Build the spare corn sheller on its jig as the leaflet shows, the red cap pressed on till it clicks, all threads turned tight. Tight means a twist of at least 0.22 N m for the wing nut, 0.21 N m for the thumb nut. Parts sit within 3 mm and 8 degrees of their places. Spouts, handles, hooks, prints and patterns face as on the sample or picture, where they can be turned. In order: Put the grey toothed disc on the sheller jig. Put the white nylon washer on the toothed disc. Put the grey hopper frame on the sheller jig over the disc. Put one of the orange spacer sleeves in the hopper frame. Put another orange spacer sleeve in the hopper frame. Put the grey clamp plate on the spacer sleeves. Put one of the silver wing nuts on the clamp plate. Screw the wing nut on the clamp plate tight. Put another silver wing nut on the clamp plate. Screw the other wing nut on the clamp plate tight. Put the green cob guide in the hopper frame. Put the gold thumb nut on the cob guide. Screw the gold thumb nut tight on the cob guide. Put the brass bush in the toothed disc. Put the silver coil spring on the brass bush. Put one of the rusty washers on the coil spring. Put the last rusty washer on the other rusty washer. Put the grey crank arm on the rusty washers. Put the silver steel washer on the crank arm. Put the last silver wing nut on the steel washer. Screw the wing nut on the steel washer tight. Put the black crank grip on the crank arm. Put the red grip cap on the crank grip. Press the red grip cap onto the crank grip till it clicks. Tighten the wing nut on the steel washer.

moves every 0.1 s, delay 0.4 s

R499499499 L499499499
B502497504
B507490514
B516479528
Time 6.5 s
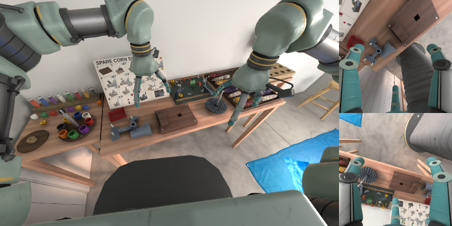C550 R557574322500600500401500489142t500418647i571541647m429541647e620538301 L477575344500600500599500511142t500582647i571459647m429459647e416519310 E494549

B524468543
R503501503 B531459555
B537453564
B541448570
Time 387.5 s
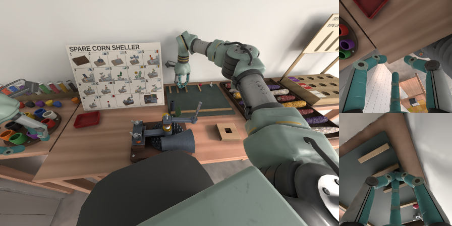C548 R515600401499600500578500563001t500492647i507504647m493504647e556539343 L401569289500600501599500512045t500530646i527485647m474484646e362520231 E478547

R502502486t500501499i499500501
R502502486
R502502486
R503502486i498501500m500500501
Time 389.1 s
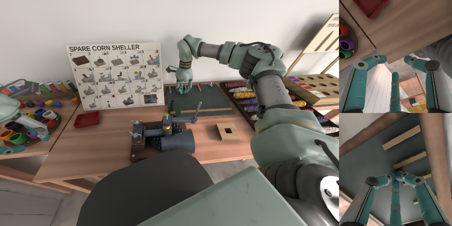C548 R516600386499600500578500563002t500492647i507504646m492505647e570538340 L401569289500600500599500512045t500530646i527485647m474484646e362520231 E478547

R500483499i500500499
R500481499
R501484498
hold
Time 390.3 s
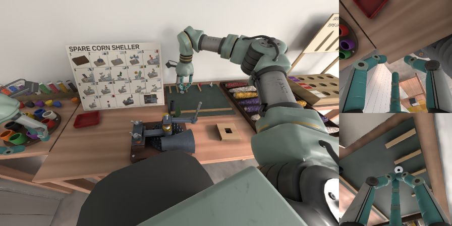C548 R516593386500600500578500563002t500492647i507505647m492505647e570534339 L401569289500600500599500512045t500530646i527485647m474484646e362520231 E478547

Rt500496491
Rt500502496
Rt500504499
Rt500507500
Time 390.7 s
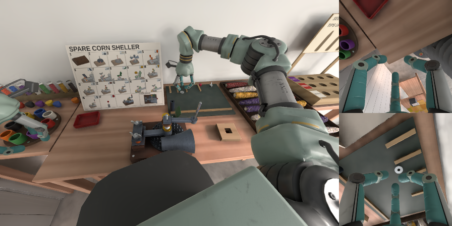C548 R516593386500600500578500563022t500475641i514508635m486508635e570534339 L401569289500600500599500512045t500530646i527485647m474484646e362520231 E478547

Rt500506500
Rt500503499i499500499m501500499
Rt500503498i496498497m504498497
Rt500502500i500501500m500501500
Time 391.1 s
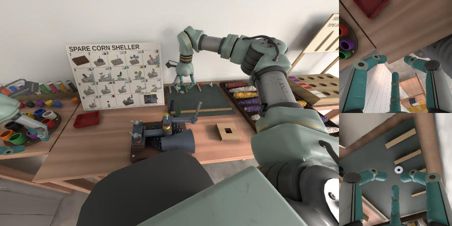C548 R516593386500600500578500563029t500472633i517510633m483510633e570534339 L401569289500600500599500512045t500530646i527485647m474484646e362520231 E478547

Ri501501501m499501501
Rt500501501
hold
hold
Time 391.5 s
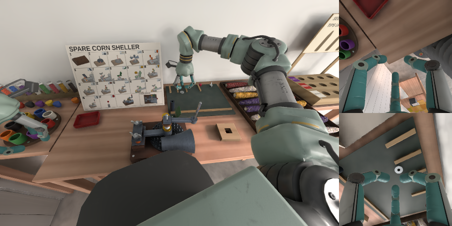C548 R516593386500600500578500563022t500479632i515509631m484509631e570534339 L401569289500600500599500512045t500530646i527485647m474484646e362520231 E478547

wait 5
R501501503t500495500i505503500m495503500
R501505507
R500509508500500499500t500496500m496502500
R500510505
R500507502
hold
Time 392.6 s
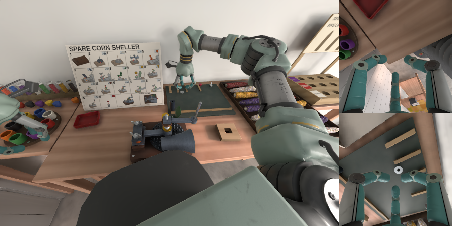C548 R516593386500600500578500563026t500479633i518511633m482511633e570534339 L401569289500600500599500512045t500530646i527485647m474484646e362520231 E478547

hold
hold
hold
hold
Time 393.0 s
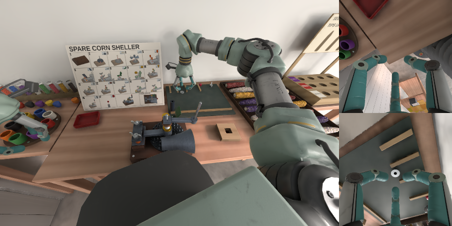C548 R516597388501600500578500563035t500475633i522513633m478513633e568536340 L401569289500600500599500512045t500530646i527485647m474484646e362520231 E478547

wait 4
R501507498
R501515498500500501500
R501521497
R501520498
R501513499
hold
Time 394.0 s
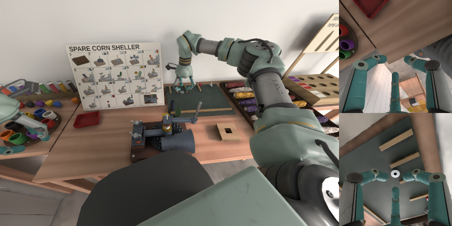C548 R516598388501600500578500563035t500475633i522513633m478513633e568536340 L401569289500600500599500512045t500530646i527485647m474484646e362520231 E478547

hold
hold
hold
Rt500506500i496497500m504498500
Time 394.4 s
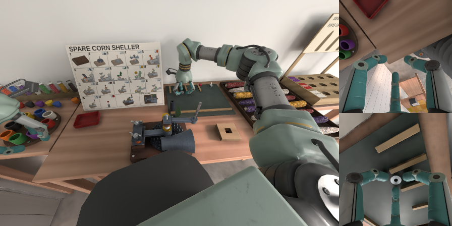C548 R516604388500600500578500563035t500475633i522513633m478513633e569540340 L401569289500600500599500512045t500530646i527485647m474484646e362520231 E478547

hold
Ri496497500m504498500
Rt500503500i496498500m504498500
Ri496498500m504498500
Rt500503500i496498500m504498500
Rt500504500i496498500m504498500
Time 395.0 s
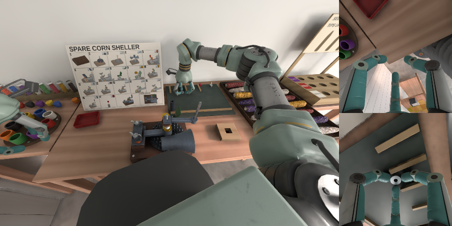C548 R516605388500600500578500563028t500479633i519511632m481511632e569541341 L401569289500600500599500512045t500530646i527485647m474484646e362520231 E478547

Rt500499500i500500501m501499500
Rt500500499i497498498m502498498
Rt500502498i495497497m504497497
hold
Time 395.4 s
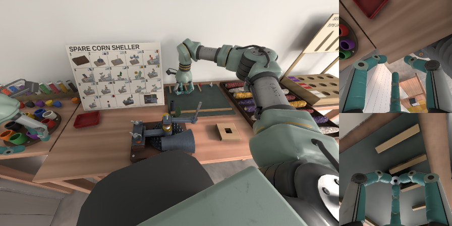C548 R516605388500600500578500563019t500482632i515509632m485509632e569541341 L401569289500600500599500512045t500530646i527485647m474484646e362520231 E478547

Ri496498498m504498498
hold
hold
hold
hold
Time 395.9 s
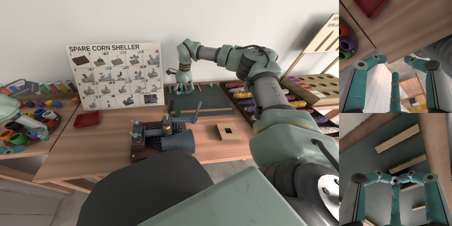C548 R516605388500600500578500563018t500482632i514508632m485508632e569541341 L401569289500600500599500512045t500530646i527485647m474484646e362520231 E478547

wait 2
R500490499
R500479499
R500462499
R500450498
R500441496
R499439494
R498443487
R495450479
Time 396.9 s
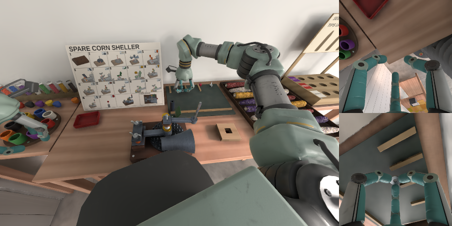C548 R516601388500600500578500563018t500482632i514508632m485508632e568537340 L401569289500600500599500512045t500530646i527485647m474484646e362520231 E478547

R493460468
R491468458
R489478448e513491493
R486484441500499500500e512496495
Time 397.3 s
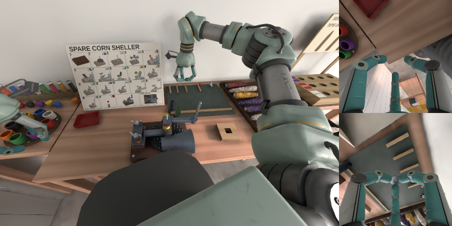C548 R516580387500600500578500563018t500482632i514508632m485508632e567526338 L401569289500600500599500512045t500530646i527485647m474484646e362520231 E478547

R485489437
R485490436
R485491435
R485490435
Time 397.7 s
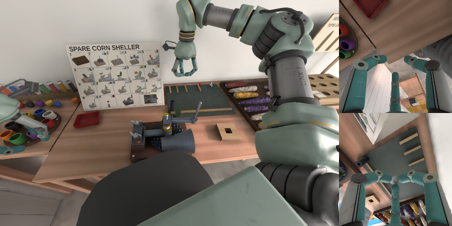C548 R513569374500600500578500563018t500482632i514508632m485508632e571519335 L401569289500600500599500512045t500530646i527485647m474484646e362520231 E478547

R485490434
R485490434
R485491434
R485491436
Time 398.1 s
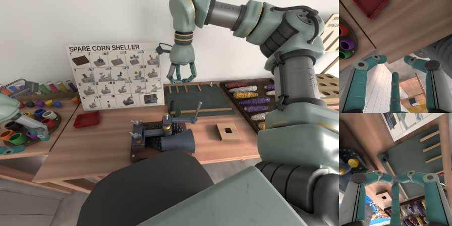C548 R508565353500600501577500564018t500482632i514508632m485508632e574518333 L401569289500600500599500512045t500530646i527485647m474484646e362520231 E478547

R486492440
R488494447
R492501461
R495507476
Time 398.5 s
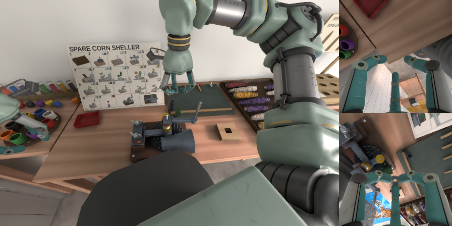C548 R503562332500600501577500564018t500482632i514508632m485508632e572516333 L401569289500600500599500512045t500530646i527485647m474484646e362520231 E478547

hold
R500504496
hold
hold
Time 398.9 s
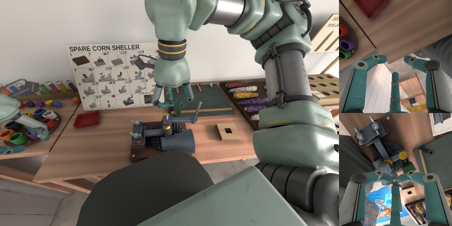C548 R498561313500600501577499564018t500482632i514508632m485508632e564514335 L401569289500600500599500512045t500530646i527485647m474484646e362520231 E478547

hold
hold
hold
hold
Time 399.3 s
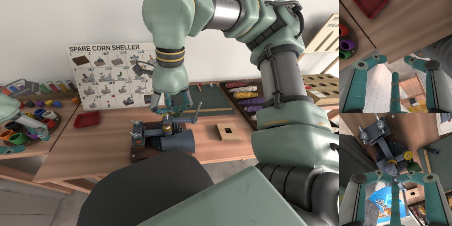C548 R498563311500600500577500564018t500482632i514508632m485508632e562516335 L401569289500600500599500512045t500530646i527485647m474484646e362520231 E478547

R501499500
R501500501
hold
hold
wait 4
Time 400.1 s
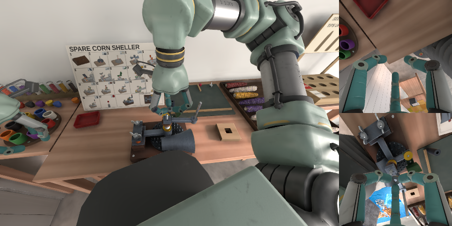C548 R498563311500600500577500564018t500482632i514508632m485508632e562516335 L401569289500600500599500512045t500530646i527485647m474484646e362520231 E478547

Ri495499497
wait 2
R497501495502500500500
R494504492503500500500
R493507491
R495508494502500499500
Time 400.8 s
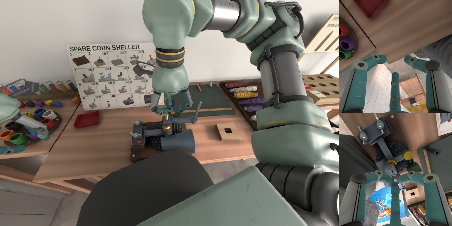C548 R498563311500600500577500564018t500482632i514508632m485508632e562516335 L401569289500600500599500512045t500530646i527485647m474484646e362520231 E478547

R498508497i497497497
R500508498
R501506499
hold
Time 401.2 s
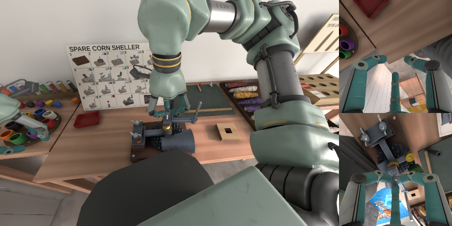C548 R496565309500600503577498564018t500482632i513509632m485508632e559516336 L401569289500600500599500512045t500530646i527485647m474484646e362520231 E478547

hold
hold
R501505499
R501509499
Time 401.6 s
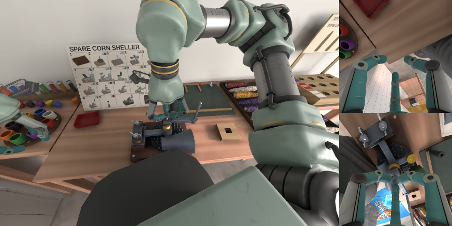C548 R495568309501600503577497564018t500482632i514508632m486508632e557517337 L401569289500600500599500512045t500530646i527485647m474484646e362520231 E478547

R501510499
hold
hold
hold
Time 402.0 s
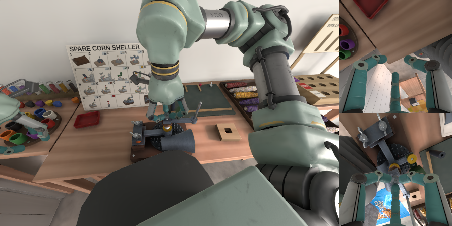C548 R495568309501600503577497564018t500482632i514508632m486508632e557517337 L401569289500600500599500512045t500530646i527485647m474484646e362520231 E478547

hold
hold
Rt500501499i498498499m502499499
Rt500501500i499500500m501500500
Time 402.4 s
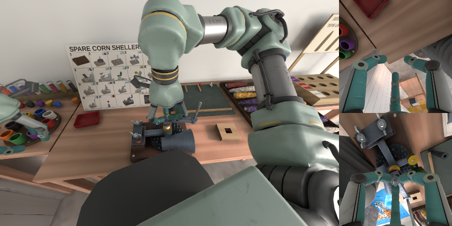C548 R495571309501600503577497564018t500482632i514508632m486508632e557519337 L401569289500600500599500512045t500530646i527485647m474484646e362520231 E478547

Rt500498500i501501500m499501500
Rt500497500i503502500m497502500
Rt500495500i505503500m495503500
Rt500496500i505503500m495503500
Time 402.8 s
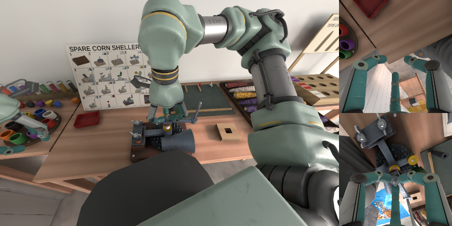C548 R495571309501600503577497564018t500482632i514508632m486508632e557519338 L401569289500600500599500512045t500530646i527485647m474484646e362520231 E478547

hold
hold
hold
hold
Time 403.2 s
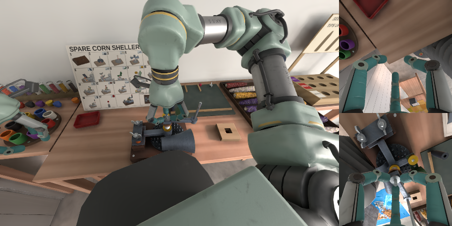C548 R495571309501600503577497564026t500478633i517510632m482510632e557519338 L401569289500600500599500512045t500530646i527485647m474484646e362520231 E478547

hold
hold
R501495499
R501488499
R501485499
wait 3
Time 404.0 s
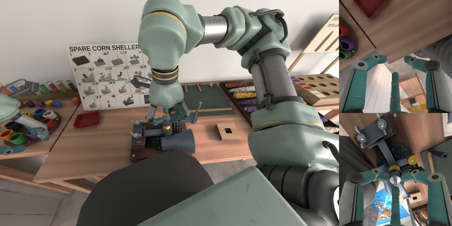C548 R495571309501600503577497564031t500477632i520512632m480512632e557519338 L401569289500600500599500512045t500530646i527485647m474484646e362520231 E478547

hold
Rt500498502i503501502m498501502
Rt500487510i513507511m487507511
Rt500466516i531518516m469518516
